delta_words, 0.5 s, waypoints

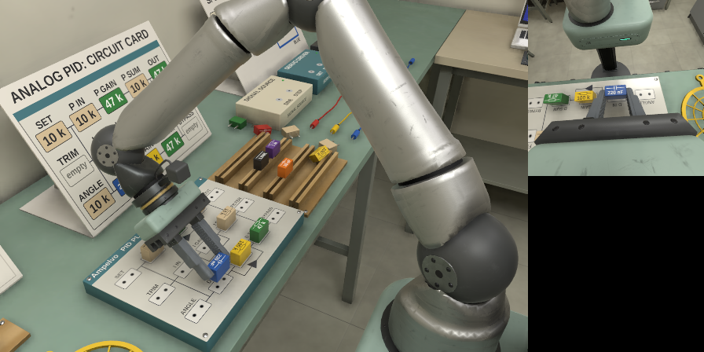R -78 546 541, 62 71 -34, -48 0 -88, 36. Camera 587, 0 58 82, 100 0 0

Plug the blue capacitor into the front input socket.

R right 1 down 3 away 1 tipaway 0 close 36
